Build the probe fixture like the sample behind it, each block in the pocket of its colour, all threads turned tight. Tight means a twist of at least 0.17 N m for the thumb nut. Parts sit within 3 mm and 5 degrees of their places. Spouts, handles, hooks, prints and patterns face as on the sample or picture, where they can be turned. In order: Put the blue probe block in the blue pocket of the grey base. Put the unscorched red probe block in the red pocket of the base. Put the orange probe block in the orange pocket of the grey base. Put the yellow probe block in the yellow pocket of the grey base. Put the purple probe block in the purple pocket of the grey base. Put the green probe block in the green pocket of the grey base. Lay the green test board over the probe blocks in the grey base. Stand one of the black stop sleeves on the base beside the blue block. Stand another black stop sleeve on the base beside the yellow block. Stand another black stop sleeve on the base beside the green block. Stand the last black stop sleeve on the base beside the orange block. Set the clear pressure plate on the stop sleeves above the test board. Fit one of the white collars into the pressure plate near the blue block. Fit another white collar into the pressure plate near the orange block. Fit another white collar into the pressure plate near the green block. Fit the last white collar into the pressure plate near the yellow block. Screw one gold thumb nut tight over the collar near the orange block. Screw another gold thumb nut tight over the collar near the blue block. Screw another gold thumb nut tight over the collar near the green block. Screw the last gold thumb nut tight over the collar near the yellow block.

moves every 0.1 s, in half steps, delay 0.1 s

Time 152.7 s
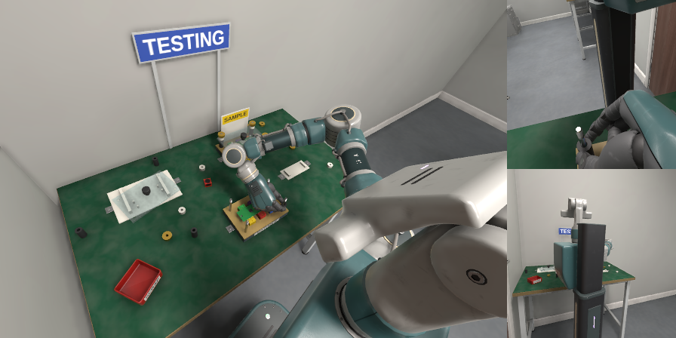C548 R539656352571570510514499401004t517534624i516561625m507546563r490543556l478542551e573597381

R501500498
Rt501507498i501494498
R499498497500498500500t499500500i500499500
Rt500499500i500501500
Rt500498500i500501500
Ri500502500
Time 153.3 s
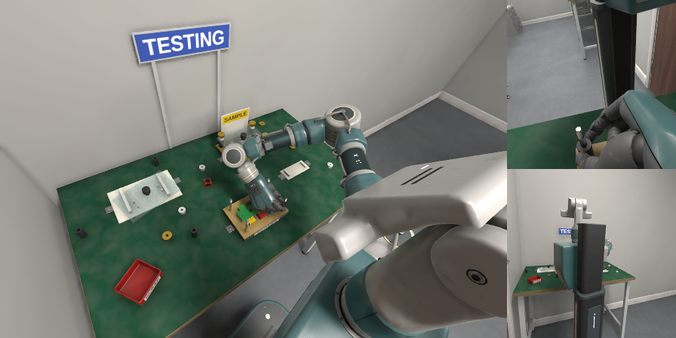C548 R539656352570570510515499401007t516533624i516562625m507546563r490543556l478542551e573597381

R502498497t501498500i500503500
R502484497t500491500i500509500m500499504r500498503l500499503
R501462498t499490500i499508500m500499506r500497504
R499444497i499506500m500500506r500498506l501498506
R499438497t499496500m499500506l500499504
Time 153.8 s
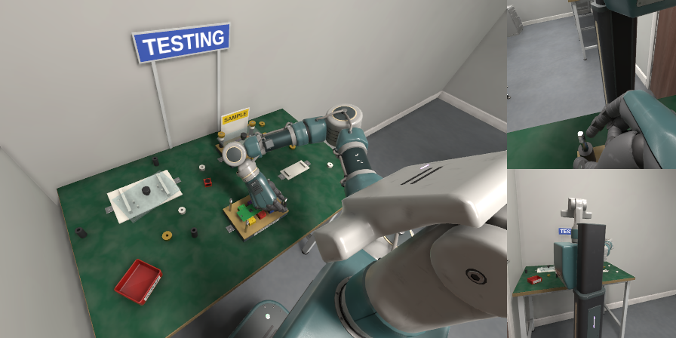C548 R540653352571570510515499401018t516525624i516570625m507545566r490541559l478541553e574596381

R499450497i500501500m499499505l500500503
R501474498m500500502r500500502l500500502
Rm500500502r500500502
Rm500500502r500500502
Rr500500502l501500501
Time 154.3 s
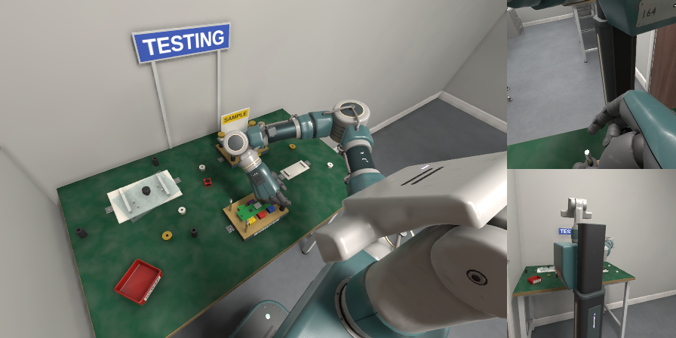C548 R540644352570570510515499401023t515521624i515573625m506544573r490540564l478540558e576593381

hold
Rt500496501i500505501m500500504
Rt499486502i501513502m499504522
Rt500476501i503522501m498526543
Rt500473498i507525498m499551544l500499501
Rt500481497i505518497m500552526
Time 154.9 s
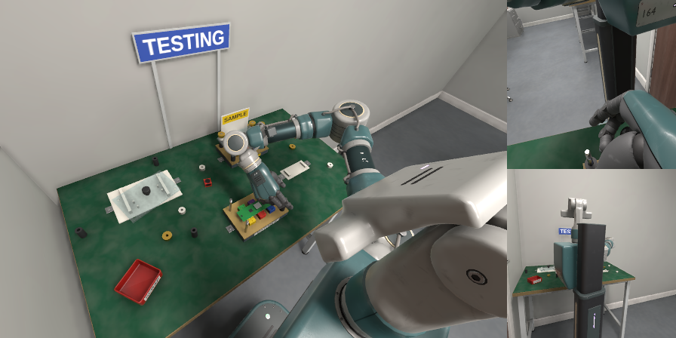C548 R540644352571570510515499401058t515502626i517592627m505557610r490540566l479540559e576593381

Ri505510497m502538507
Ri503503499
Ri502501500
R497498496t500502501i501493501m500496500
R491488495499500506500t500508501i500487501m500489500e501488498
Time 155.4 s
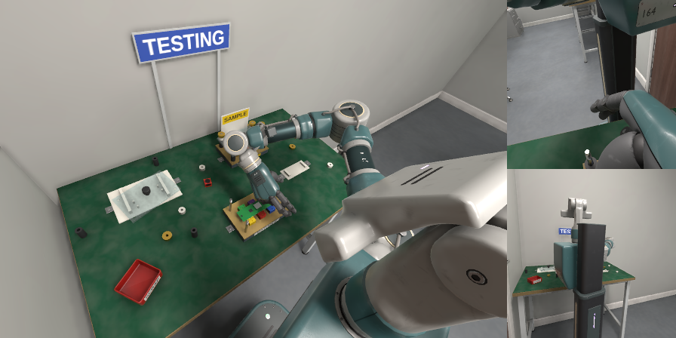C548 R540644352571570510515499401096t515488623i524606624m506605625r490540566l479539560e576593381

R484478491498502512500t500511501i500486500m500488500
R475472488497504517500t500513501i500488500m500488500
R468476487497504517500i500487500m500488500
R456482484497504517500i500487500m500488500
R447488480500504516500t500503498i500488500m500488500
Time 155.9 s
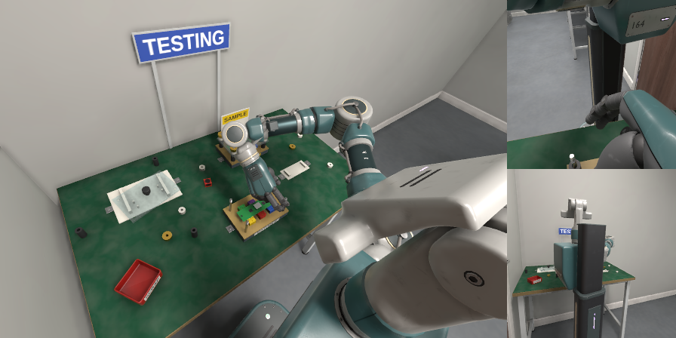C548 R534639350562578507513499401066t515504626i524583625m506586625r490540566l479539560e575590380

R442494477500504516500t500508499i500488500m500488500
R440498476497504517500t500510500i500495500m500489500e468496500
R439502477497504517500t500512500i500496500m500495500e466494499
R438504476499504518500t500512500m500496500e464496498
R438508476499504518500t500507500i499500500m500499500e463500497
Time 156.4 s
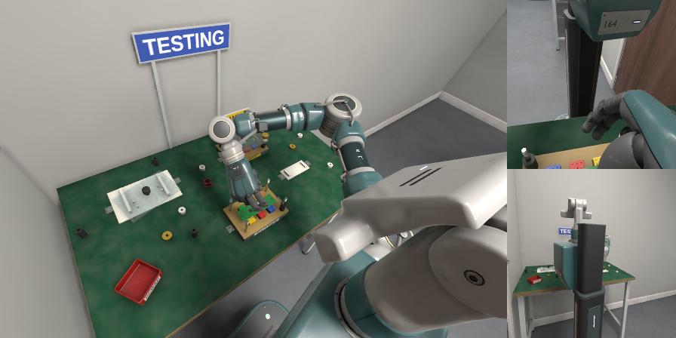C548 R520638345552585504510499401042t515514625i524571625m506571625r490540566l479539560e567588380

R438510476499504518500i500497499m500496499l500500499
R439510477497504517500t500501500i500499500m500499500l501500500
R440510476499504518500t500502500
R440512476499504518500t501508499i500498500m500498500r500500499l500500499
R440514476500504516500t500502500i500501500m501500500r500500501l500501500e466504495
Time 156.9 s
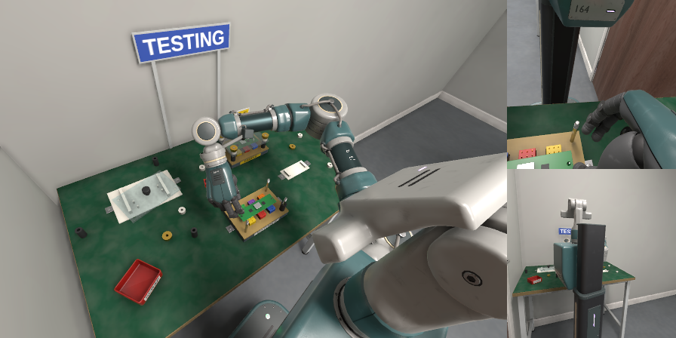C548 R502641340537593502506500400032t515522625i524569625m506568625r490540566l479539560e557589379

R441516478500504516500t500501500i500501500m500501500r500500501l500500501e464504494
R441518478499504518500l500500501e469506494
R444522478499504518500m500501500
R445526476499504518500
R446530479499504518500
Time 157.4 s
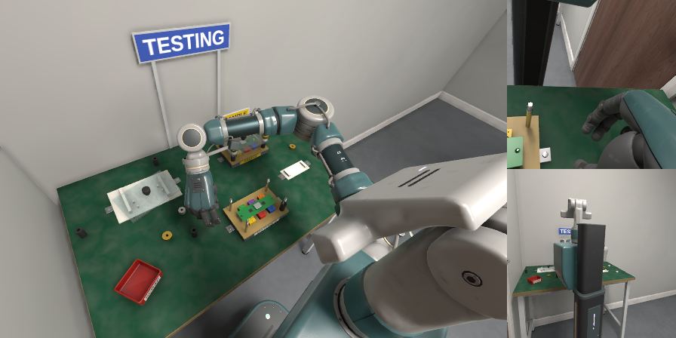C548 R487647334524597500503500400030t515524624i524569625m506569625r490540567l478539560e549591378

R450532479499504518500
R459536484502504517500
R467538486502504517500e488518498
R475538488500504516500e496518500
R483536490499504513500e503516502
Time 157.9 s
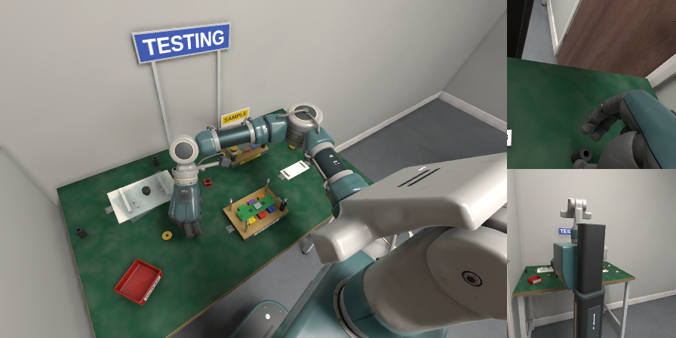C548 R475656330510600500500500400030t515524624i524569625m506569625r490540567l478539560e543596377

R492532493500504512500
R497526496500502512500
R499516497
hold
hold
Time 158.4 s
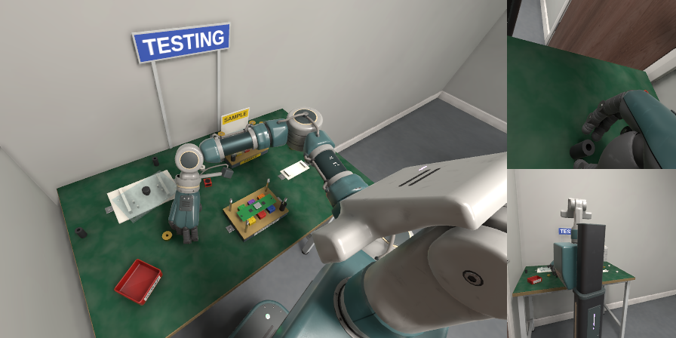C548 R473662330501600500498500400030t515524624i524569625m506569625r490540567l478539560e545600378

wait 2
R501506498t500505500i500496500m500495500
R503510499
R503510499t500505500i500496500m500495500
R501504498t500504500i500496500m500495500
Rt500504500i500496500m500495500
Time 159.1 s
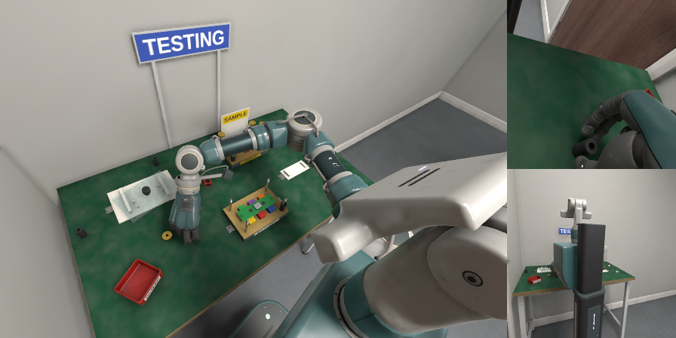C548 R473664330501600500498500400021t515529624i524565625m506564625r490540567l478539560e545601378

Rt500504500i500496500m500495500
Rt500504500i500496500m500495500
Rt499499500i500495500m500500499
Ri500495500m500501499
Ri500495500
